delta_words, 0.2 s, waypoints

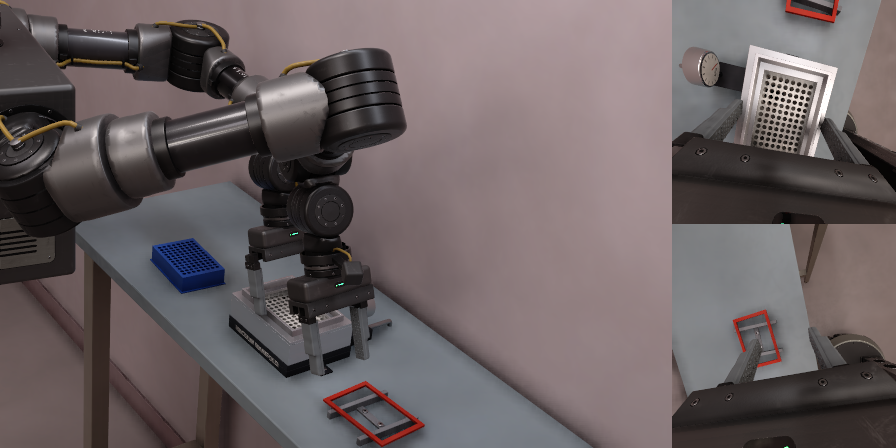R 94 822 1237, 23 93 -29, -80 1 -60, 66. L 25 875 1472, 20 94 -27, -80 -1 -61, 110. Camera 1806, 5 45 89, 99 -11 0

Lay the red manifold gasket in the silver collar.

R right 0 close 24 L right 0 tipaway 0
